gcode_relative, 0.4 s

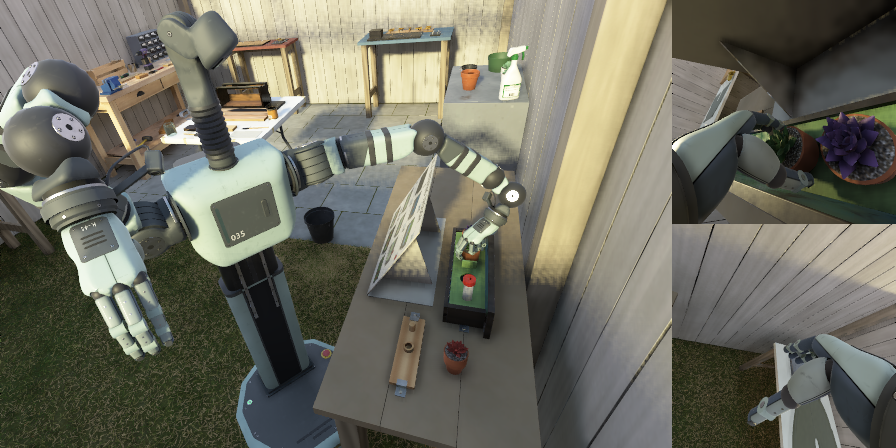R 498 -210 1396, 0 0 -100, 100 0 0, 81, tips 13 -10 103, 18 89 104, 3 90 105, -11 90 102. L 335 549 932, -2 0 -100, 19 98 -1, 62, tips 13 -2 105, 20 -76 105, 5 -76 105, -8 -34 55. Base. Camera 857 -151 1693, -71 37 -60, 53 84 -12

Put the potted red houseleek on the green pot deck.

T2 G91 G1 X0.0 Y0.1 Z42.3 A0.0 B0.0 C0.0 S62.5
